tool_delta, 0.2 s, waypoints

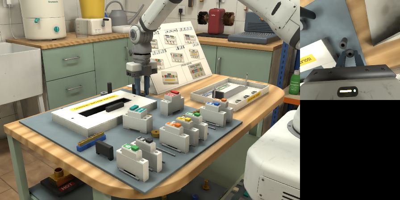R -32 342 1047, 0 100 -1, 85 0 53, 27. Base. Camera 373, 0 34 94, 100 1 0

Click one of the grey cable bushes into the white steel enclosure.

R500500500500500500473 B500500500
